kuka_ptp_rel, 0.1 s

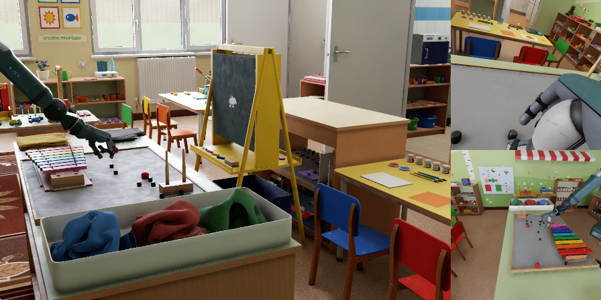R joints -58 24 116 -6 34, 352 508 84, -17 37 -91, 85 52 5, 13, tips 15 27 124, 15 67 126, 7 43 74. Torso joints 471. Base. Camera 1766 -511 534, -62 74 -25, 76 64 0

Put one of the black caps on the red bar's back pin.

PTP_REL {A1 -0.81, A2 0.71, A3 -1.38, A4 1.47, A5 -3.21}
GRIP(14.3)
